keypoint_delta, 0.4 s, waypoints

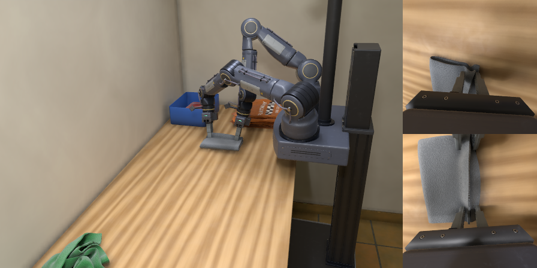R 141 782 1655, -23 97 -5, 28 12 95, 23. L 5 784 1702, 2 96 -29, 27 27 92, 23. Base. Camera 809, -2 41 91, 100 5 0

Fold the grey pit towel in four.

R501502501499500498502500508 L500501500504502510501501500 B500500500
